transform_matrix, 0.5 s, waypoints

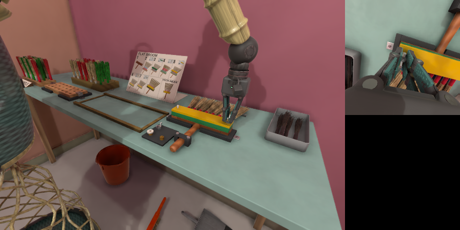R 717 -472 84, 1 0 -100, -19 98 0, 12. Base. Camera 175 -690 355, 65 62 -45, 70 -72 2
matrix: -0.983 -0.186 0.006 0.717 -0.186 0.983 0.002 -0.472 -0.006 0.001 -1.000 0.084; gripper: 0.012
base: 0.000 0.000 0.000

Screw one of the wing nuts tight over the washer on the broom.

matrix: -0.767 0.642 0.000 0.718 0.642 0.767 -0.002 -0.472 -0.002 -0.001 -1.000 0.084; gripper: 0.000
